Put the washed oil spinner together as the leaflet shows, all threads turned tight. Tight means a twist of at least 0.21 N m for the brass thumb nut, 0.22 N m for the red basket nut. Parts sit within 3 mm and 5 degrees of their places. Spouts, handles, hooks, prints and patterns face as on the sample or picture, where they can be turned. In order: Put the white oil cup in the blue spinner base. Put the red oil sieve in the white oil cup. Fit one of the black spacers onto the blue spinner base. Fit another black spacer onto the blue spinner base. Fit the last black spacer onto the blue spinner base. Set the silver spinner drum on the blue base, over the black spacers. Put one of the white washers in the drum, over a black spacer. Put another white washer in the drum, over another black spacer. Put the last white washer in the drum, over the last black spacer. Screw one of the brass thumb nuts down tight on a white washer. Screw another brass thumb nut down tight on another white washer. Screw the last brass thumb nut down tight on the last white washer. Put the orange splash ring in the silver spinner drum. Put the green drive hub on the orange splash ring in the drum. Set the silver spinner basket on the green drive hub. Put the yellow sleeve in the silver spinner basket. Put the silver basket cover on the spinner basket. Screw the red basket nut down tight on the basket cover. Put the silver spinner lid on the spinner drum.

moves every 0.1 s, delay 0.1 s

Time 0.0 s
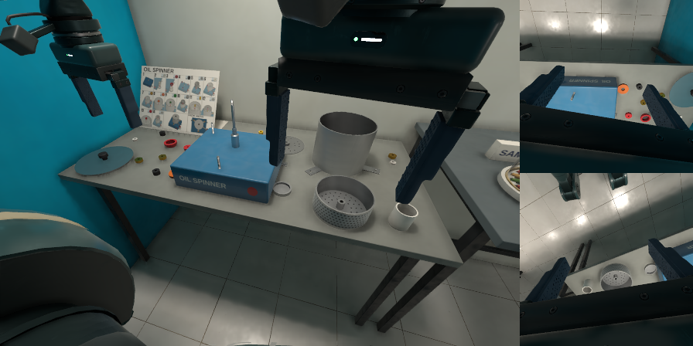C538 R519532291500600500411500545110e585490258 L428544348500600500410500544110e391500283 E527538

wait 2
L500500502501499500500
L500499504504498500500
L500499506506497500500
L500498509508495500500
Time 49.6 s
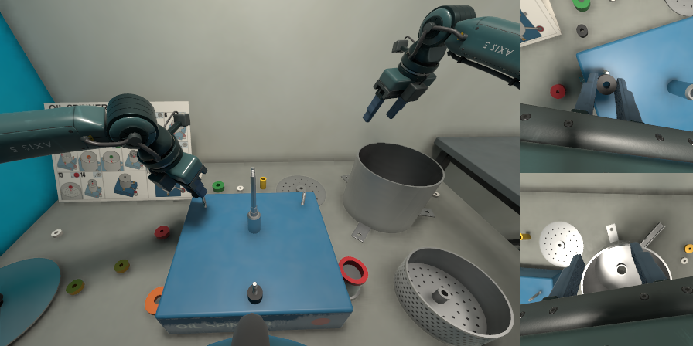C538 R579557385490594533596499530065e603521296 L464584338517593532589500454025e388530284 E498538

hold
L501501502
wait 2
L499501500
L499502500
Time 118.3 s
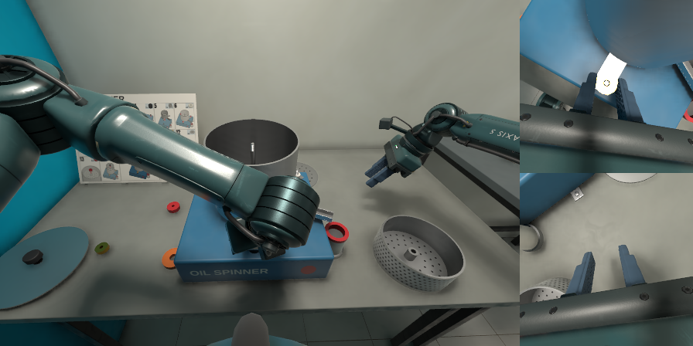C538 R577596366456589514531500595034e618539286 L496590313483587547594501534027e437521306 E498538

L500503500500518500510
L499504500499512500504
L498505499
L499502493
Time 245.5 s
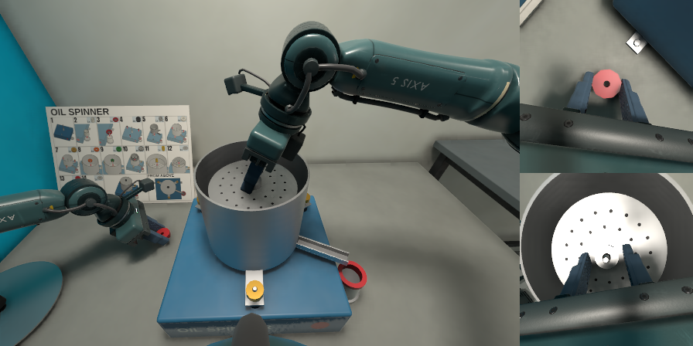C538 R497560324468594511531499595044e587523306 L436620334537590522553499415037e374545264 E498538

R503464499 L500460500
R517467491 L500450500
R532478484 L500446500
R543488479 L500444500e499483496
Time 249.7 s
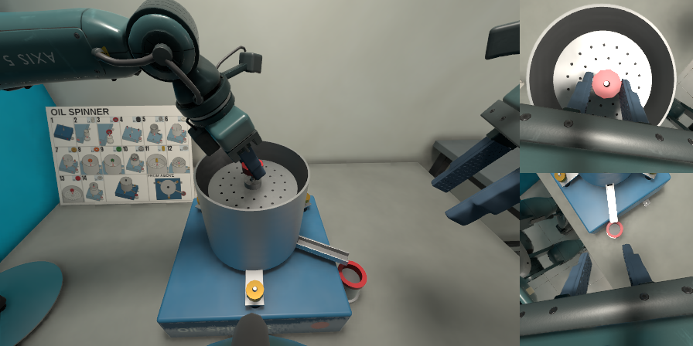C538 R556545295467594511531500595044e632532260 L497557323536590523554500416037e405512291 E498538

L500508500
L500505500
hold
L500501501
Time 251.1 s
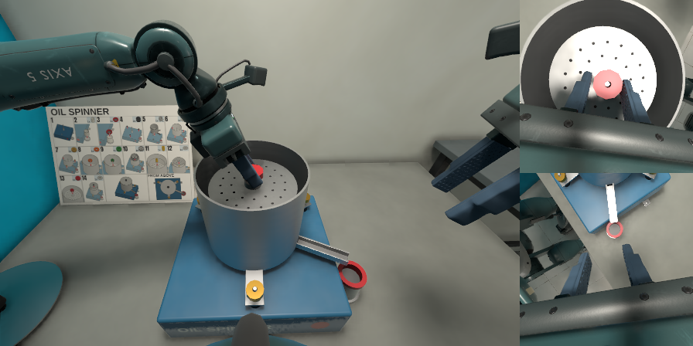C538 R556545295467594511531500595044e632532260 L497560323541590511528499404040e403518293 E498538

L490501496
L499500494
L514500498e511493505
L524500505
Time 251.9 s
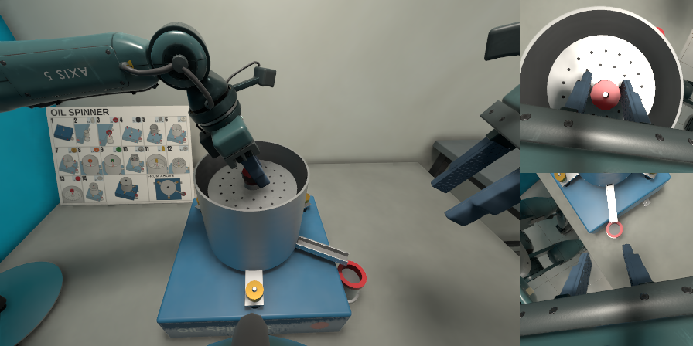C538 R556545295467594511531500595044e631532260 L500561324541590511528499404041e405518294 E498538

L481499492
L494499493
L513500498
L523501506
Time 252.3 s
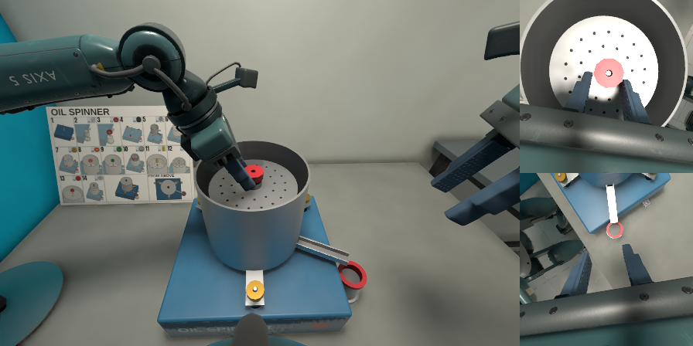C538 R556545295467594511531500595044e632532260 L494561322541590512528500404039e401518291 E498538

L519501508
L505501508
L486500502
L476500495
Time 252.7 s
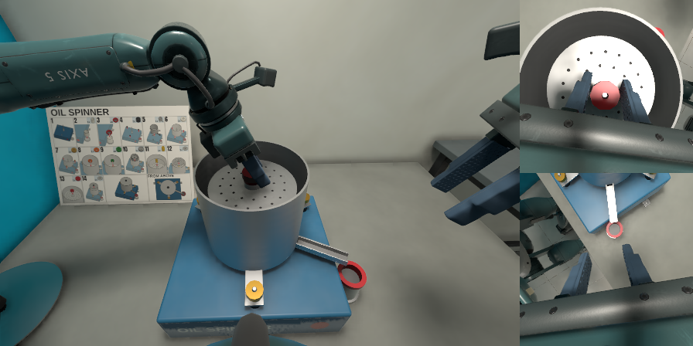C538 R556545295467594511531500595044e631532260 L500561325541590512528500404040e406518295 E498538

L480500493
L495500492
L513499498e510493504
L524499505
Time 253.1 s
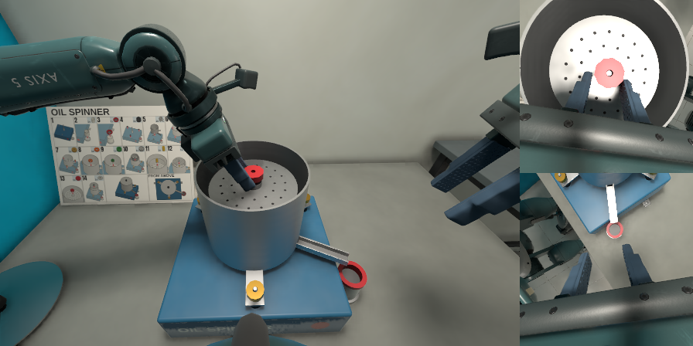C538 R556545295467594511531500595044e632532260 L494561322541590512528500404040e401519292 E498538

L519500508
L504500508
L486500502
L476500496
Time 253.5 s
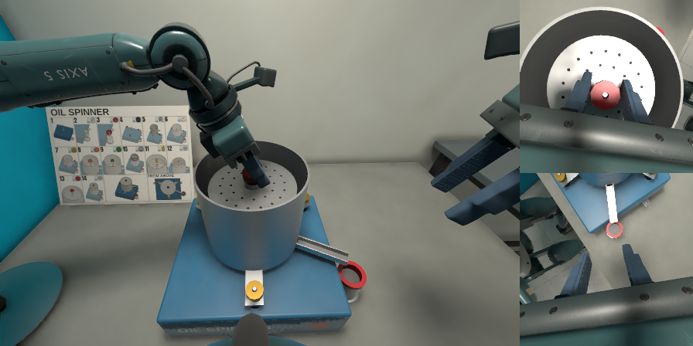C538 R556545295467594511531500595044e631532260 L500561324541590511528499404041e405518294 E498538

L481500492
L494500493
L513500498
L523500506
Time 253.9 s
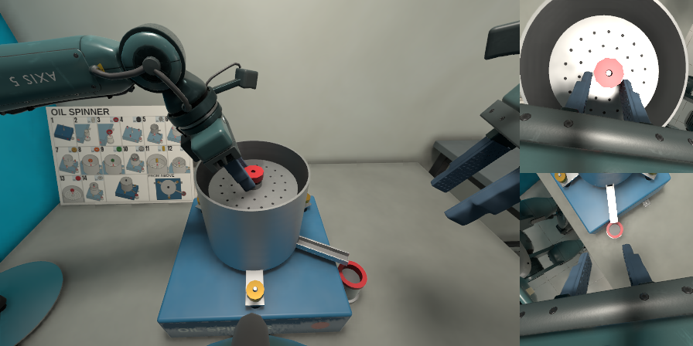C538 R556545295467594511531500595044e632532260 L494561322541590512528500404039e401518291 E498538

L519500508
L505500508
L486500502
L476500495
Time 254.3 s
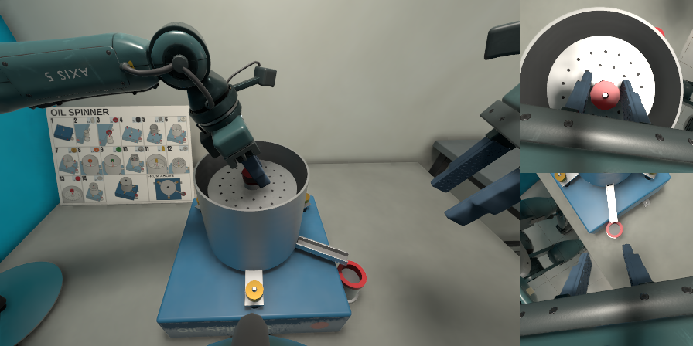C538 R556545295467594511531500595044e631532260 L500561325541590512528500404040e406518295 E498538

L480500493
L495500493
L513500498e510493504
L523500505
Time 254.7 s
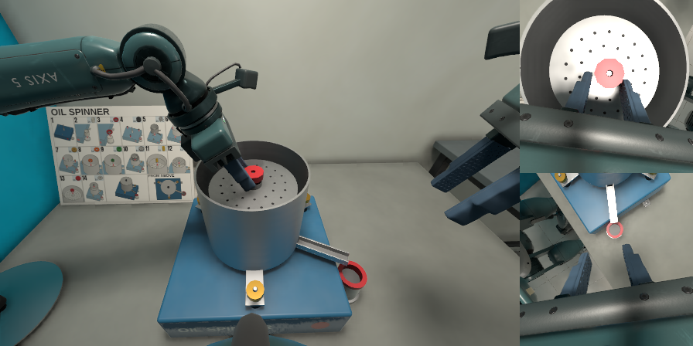C538 R556545295467594511531500595044e632532260 L494561322541590512528499404040e401519292 E498538

L519500508
L505500508
L487500502
L475500496
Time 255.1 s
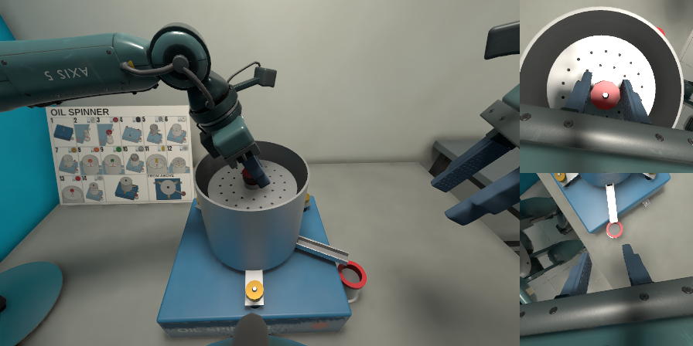C538 R556545295467594511531500595044e631532260 L500561324541591511528499404040e406517295 E498538

L480500493
L494500493
L513500498
L523500506
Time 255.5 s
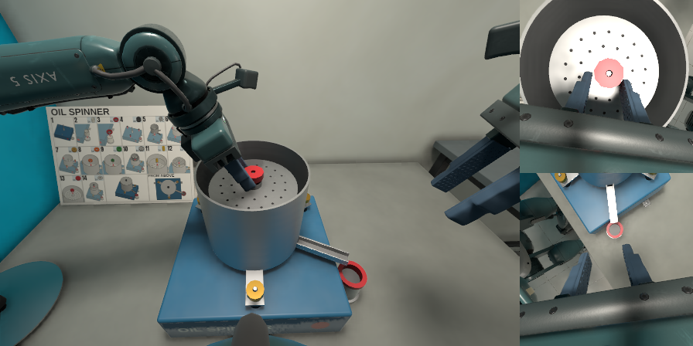C538 R556545295467594511531500595044e632532260 L495561322541590512528500404040e402518292 E498538

L518500508
L505500508
L486500502
L476500495
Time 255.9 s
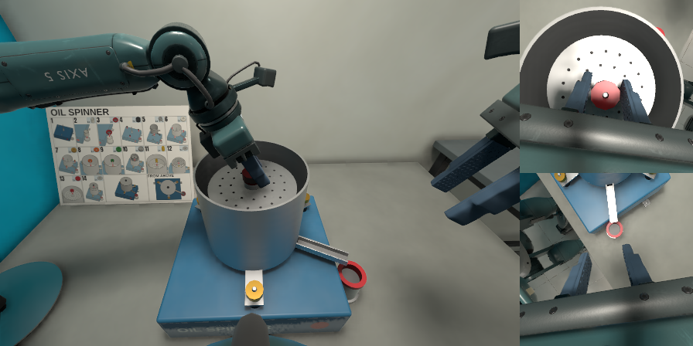C538 R556545295467594511531500595044e631532260 L500561325541590512528500404040e406517295 E498538

L480500493
L495500493
L513500498
L523500505e522493511
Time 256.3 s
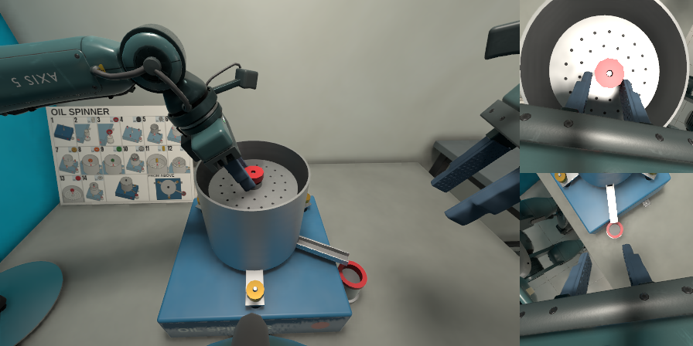C538 R556545295467594511531500595044e632532260 L494561322541590512528499404040e401519292 E498538

L519500508
L504500508
L486500502
L476500495
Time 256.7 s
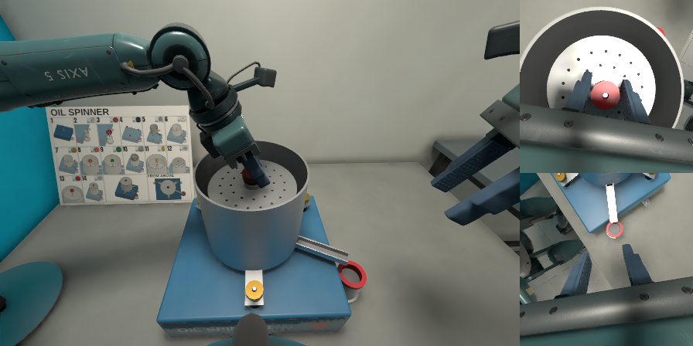C538 R556545295467594511531500595044e631532260 L500561324541590511528499404041e405517294 E498538

L480500493
L495500493
L513500498
L523500505
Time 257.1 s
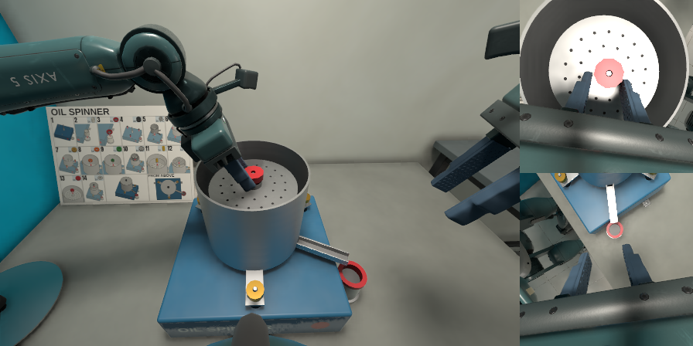C538 R556545295467594511531500595044e632532260 L494561322541590512528500404040e401518291 E498538

L519500508
L505500508
L487500502
L475500495
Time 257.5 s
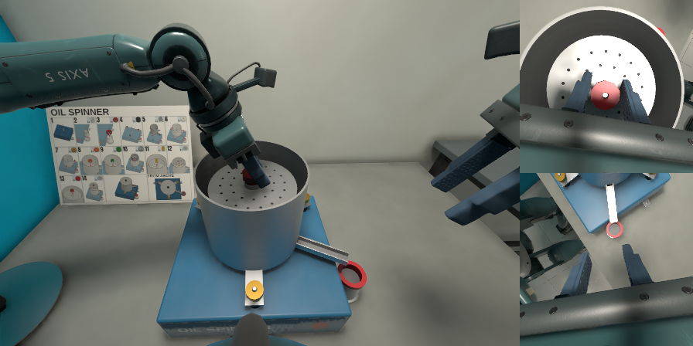C538 R556545295467594511531500595044e631532260 L500561325541591511528499404040e406518295 E498538

L480500492
L495500493
L514500498
L524500505e521493511
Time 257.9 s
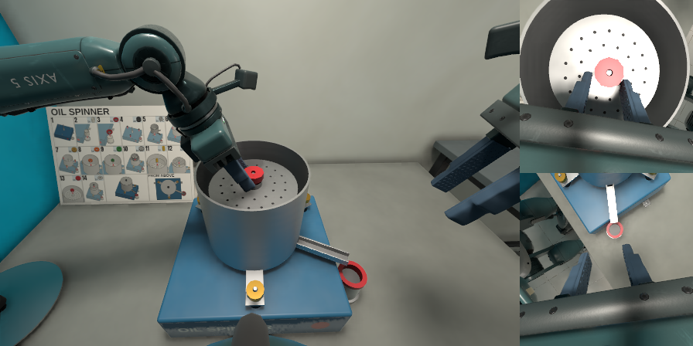C538 R556545295467594511531500595044e632532260 L495561322541590512529500404040e402518292 E498538

L519500508
L504500508
L487500502
L475500497
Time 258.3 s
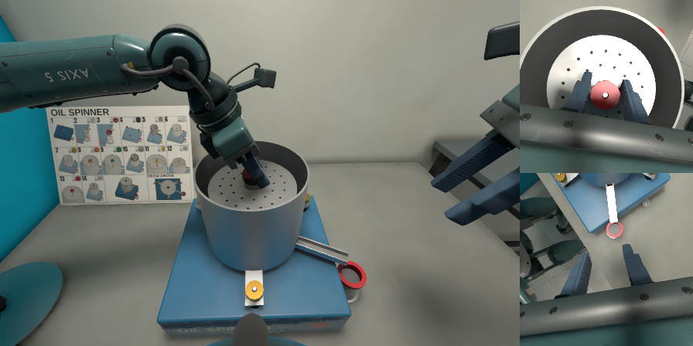C538 R556545295467594511531500595044e631532260 L500562324541590511528499404041e405518294 E498538

L479500497
hold
hold
hold
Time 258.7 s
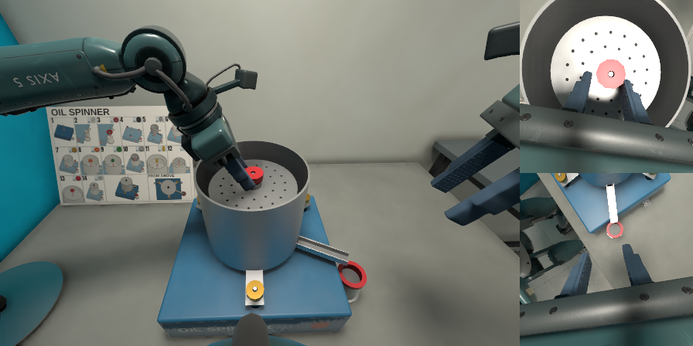C538 R556545295467594511531500595044e632532260 L494562323542590511528499404040e401519292 E498538

L500500497
L503500494
L514500499
L523500506
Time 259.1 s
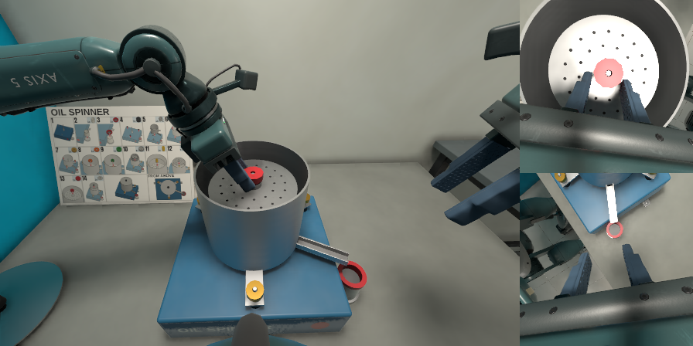C538 R556545295467594511531500595044e632532260 L494562322541590512528500404040e401518291 E498538

L519500508
L504500508
L486500502
L476500495
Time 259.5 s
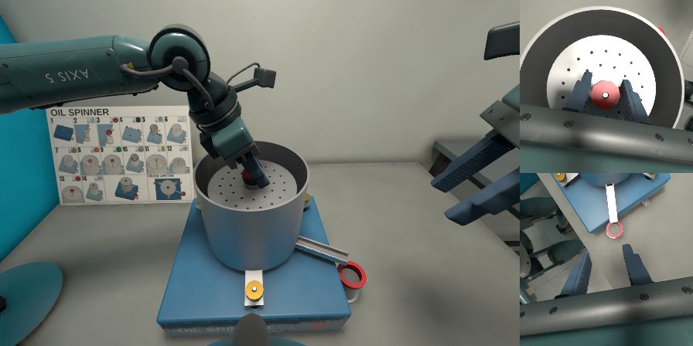C538 R556545295467594511531500595044e631532260 L500562325541590512528500404040e406518295 E498538

L481500493
L495500492
L513500498e511493504
L523500505
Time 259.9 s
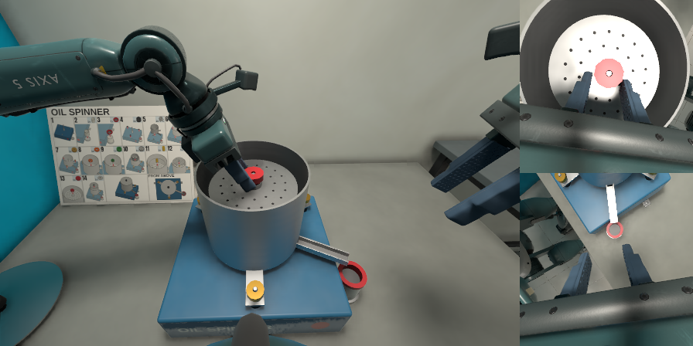C538 R556545295467594511531500595044e632532260 L494562322541590512528500404040e401519292 E498538

L519500508
L505500508
L487500502
L476500496
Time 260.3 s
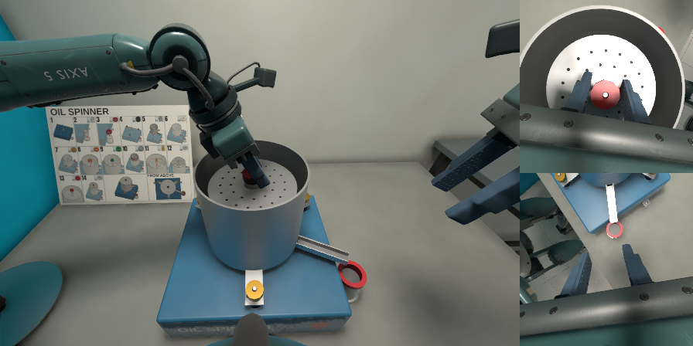C538 R556545295467594511531500595044e631532260 L500561324541591511528499404040e406517295 E498538

L481500492
L494500493
L513500498
L523500506
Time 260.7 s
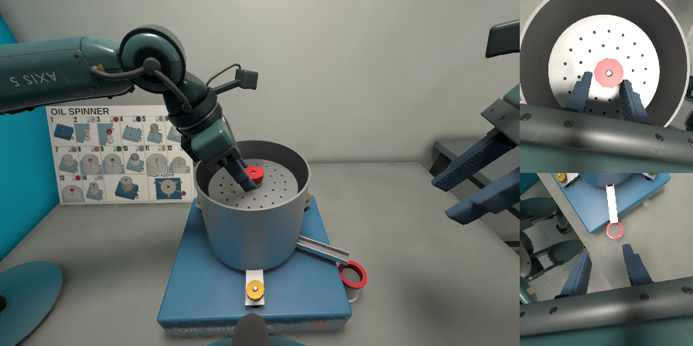C538 R556545295467594511531500595044e632532260 L495561322541590512528500404040e402518292 E498538

L519500508
L505500508
L486500502
L476500495
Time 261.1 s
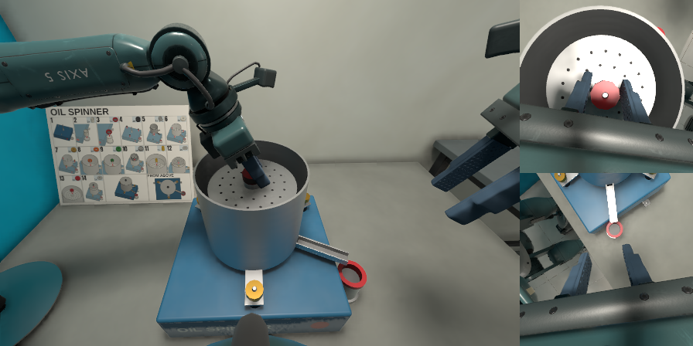C538 R556545295467594511531500595044e631532260 L500561325541591512528500404040e406517295 E498538

L480500493
L494500493
L513500498
L524500505e521493511
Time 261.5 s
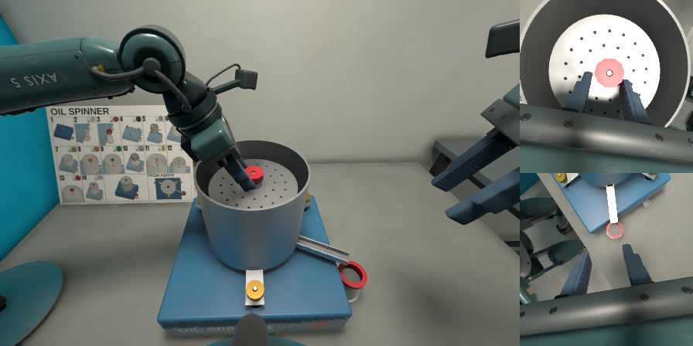C538 R556545295467594511531500595044e632532260 L494561322541590512528499404039e401519291 E498538

L519500508
L506500508
L493500503
L488500498
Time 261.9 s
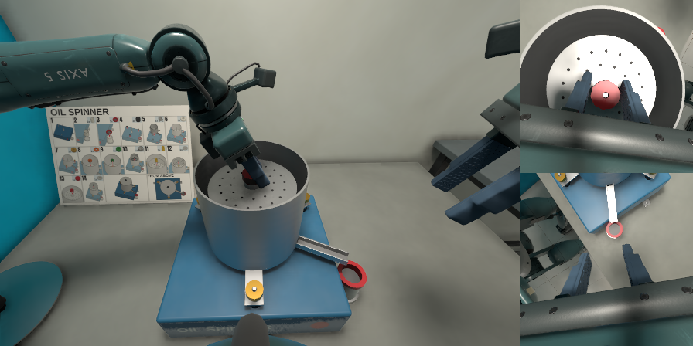C538 R556545295467594511531500595044e631532260 L500561325541590512528500404040e406517295 E498538

L489500497
L495500497
L499500498
hold
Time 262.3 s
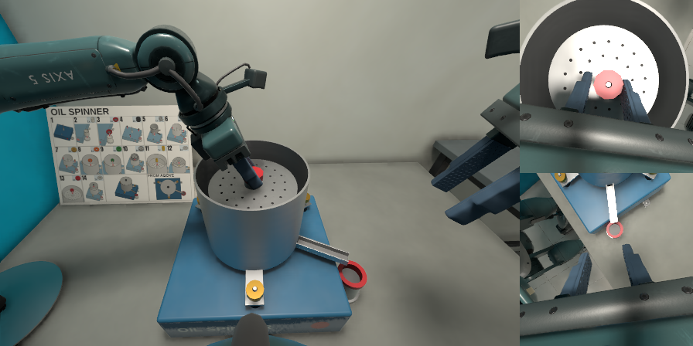C538 R556545295467594511531500595044e632532260 L497562323541590512528499404039e403518293 E498538

hold
L500500500500500500461
hold
hold
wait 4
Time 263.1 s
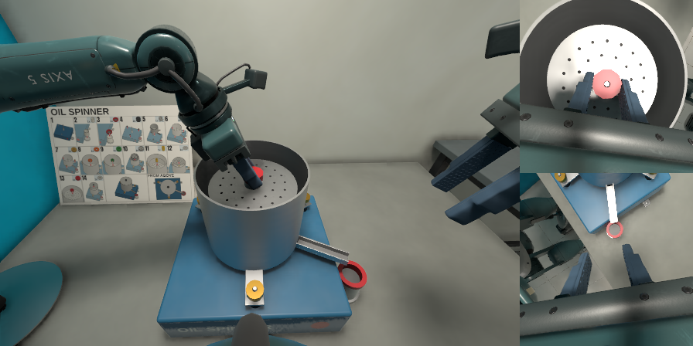C538 R556545295467594511531500595044e631532260 L497562323541590512528499404035e403518293 E498538

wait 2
L500500501500503500500
L500500500500506500500
L500500500500507500500
L500500500500507500500
